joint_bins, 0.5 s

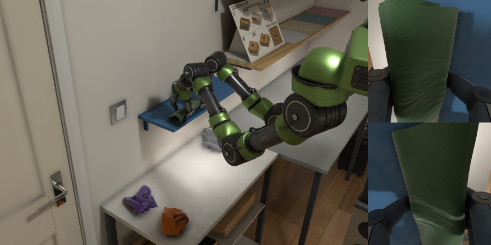R joints -13 38 92 -3 -87 -170, 697 -74 348, 3 8 -100, -100 -6 -4, 12, tips 0 -15 145, 12 13 146, -12 14 146. L joints -19 38 90 -11 -87 -160, 690 28 348, 4 -9 -100, 100 6 4, 11, tips 0 15 145, 12 -13 146, -12 -13 146. Torso joints 715. Camera -189 1071 1093, 55 -67 -50, -76 -64 1

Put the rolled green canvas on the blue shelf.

129 133 119 129 130 128 60 128 124 128 128 134 128 128 134 128 129 133 119 129 129 127 60 128 133 128 128 121 128 128 123 128 128
